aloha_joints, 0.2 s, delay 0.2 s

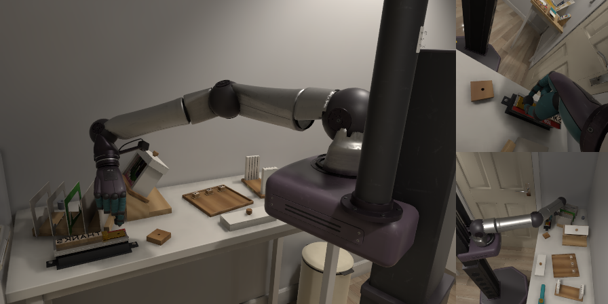R joints -1 91 68 47 -42 89 -118, 533 274 93, 0 1 -100, -93 36 1, 11, tips 16 28 124, 16 63 126, 7 45 62, -10 43 56, -22 42 51. Torso joints 795. Base. Camera -237 653 533, 67 -68 -29, -70 -71 4
[-0.010, 1.595, 1.189, 0.824, -0.729, 1.560, -2.064, 0.11, 0.016, 0.028, 0.124, 0.016, 0.063, 0.126, 0.007, 0.045, 0.062, -0.010, 0.043, 0.056, -0.022, 0.042, 0.051, 0.795, 0.000, 0.000, 0.000]

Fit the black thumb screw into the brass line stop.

[-0.060, 1.623, 1.169, 0.753, -0.745, 1.600, -2.144, 0.00, 0.017, 0.042, 0.120, 0.018, 0.049, 0.121, 0.007, 0.044, 0.063, -0.011, 0.043, 0.055, -0.022, 0.042, 0.051, 0.795, 0.000, 0.000, 0.000]
